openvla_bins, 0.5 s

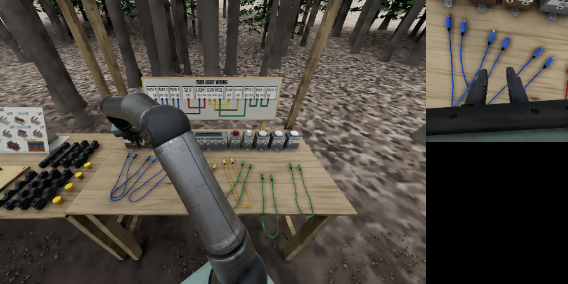R -368 -8 734, -3 53 85, 98 -15 14, 26. Head -33 39. Camera 665, 0 -78 -63

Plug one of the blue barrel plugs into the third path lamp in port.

67 134 184 157 147 154 61 128 128
